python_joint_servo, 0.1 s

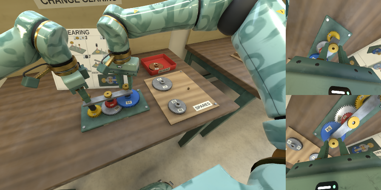R joints 129 21 -107 95 -98 96 -108, 530 -68 120, -1 0 -100, 52 85 0, 30. L joints 105 25 -76 98 -136 130 136, 529 91 118, 0 0 -100, 94 35 0, 31. Torso joints 175. Base. Camera 217 -27 413, 62 -23 -75, -35 -94 0
right.servo_j([2.253, 0.361, -1.867, 1.657, -1.716, 1.676, -1.889])
right.gripper.move(0.030)
left.servo_j([1.835, 0.444, -1.327, 1.713, -2.378, 2.261, 2.375])
left.gripper.move(0.031)
torso.move(0.175)
base.move(0.000, 0.000, 0.000)

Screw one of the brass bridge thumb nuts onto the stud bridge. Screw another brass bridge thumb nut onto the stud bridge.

right.servo_j([2.236, 0.363, -1.872, 1.665, -1.726, 1.658, -1.874])
right.gripper.move(0.026)
left.servo_j([1.815, 0.448, -1.330, 1.719, -2.387, 2.247, 2.383])
left.gripper.move(0.026)
